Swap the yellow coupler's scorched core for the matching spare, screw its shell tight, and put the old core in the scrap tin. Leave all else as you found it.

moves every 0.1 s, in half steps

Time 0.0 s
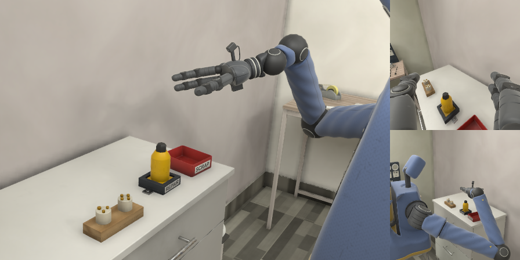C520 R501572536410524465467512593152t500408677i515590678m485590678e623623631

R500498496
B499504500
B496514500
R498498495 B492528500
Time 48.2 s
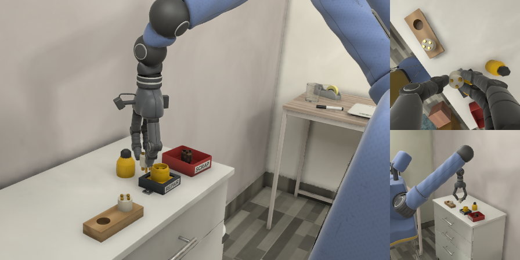C520 R478609500500600499462501592022t500477675i515521678m485522677e568482545

R538502581503510499500
R532500565503508499500
R522500543500506500500
R514500526500504500500
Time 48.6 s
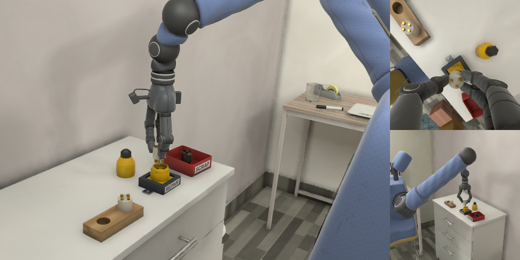C520 R484609513499600499467501594022t500477675i515521678m485522677e578484553

R509500515503504499500
R504498506
hold
hold
R501498498
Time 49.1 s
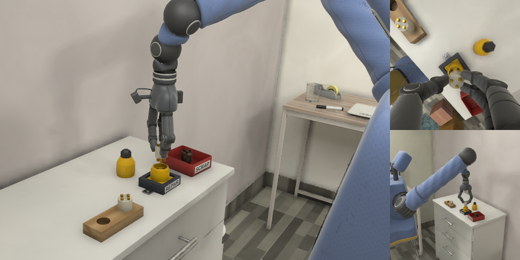C520 R484610515500600500468500595022t500477675i515521678m485522677e580484553

hold
hold
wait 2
R498506495502502501500
R496516494504506500500
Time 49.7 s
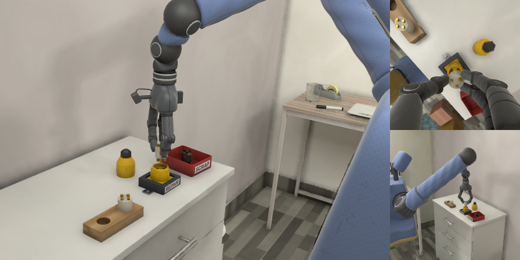C520 R484610515500600501468499595022t500477675i515521678m485522677e579484553

R496518494504506500500
R498514495504504500500e485502493
R500512496
R502510496
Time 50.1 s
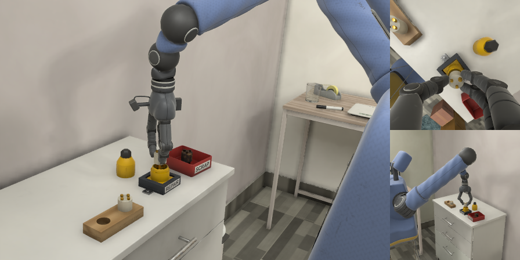C520 R484614514500600504472497596022t500477675i515521678m485522677e576484552

R501508498
R501506498
hold
hold
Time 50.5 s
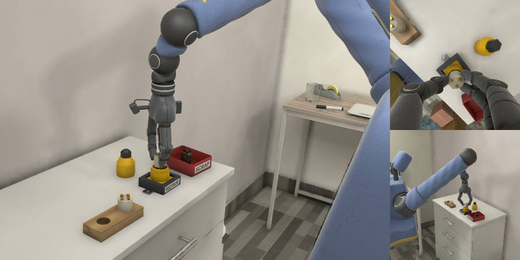C520 R484616514500600503472497596022t500477675i515521678m485522677e575485552

hold
R499502497
R499508497
R501512498
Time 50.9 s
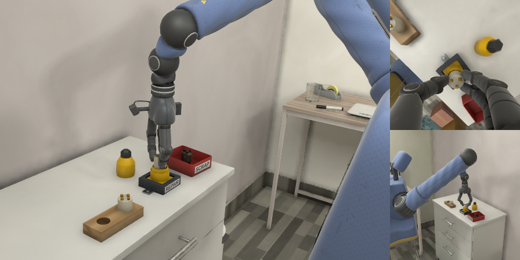C520 R484617514500600503472497596022t500477675i515521678m485522677e575486553

R501510498i500478491
R501506498
hold
R499500497
hold
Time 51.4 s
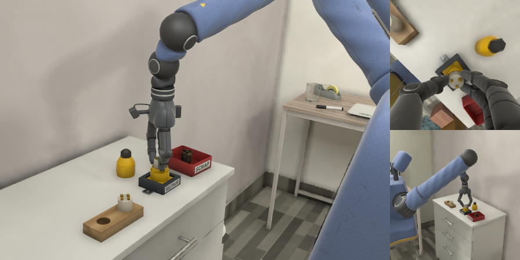C520 R484619514500600504472497596022t500477675i515521678m485522677e574487553

hold
Rt500520492i500483494m500485495
R501498498500498500500t500507498i500494498m500495499
Rt500499500i500501500m500501500
R501496498t500498500i500502500m500502500
R500486496t500497500i500503500m500503500
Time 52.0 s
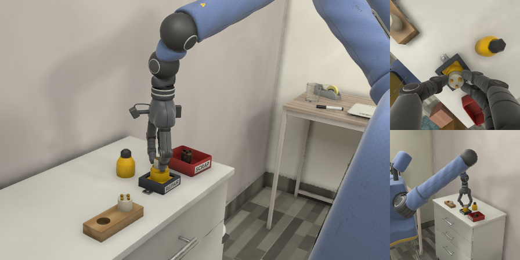C520 R484619514500600503471497596026t500475676i515523678m485524678e574487553

R499472497t500496500i500504500m500504500
R496456500t500487500i500514500m500513500
R487450505500498500500t500482500i500519500m500518500
R463462518498496499500
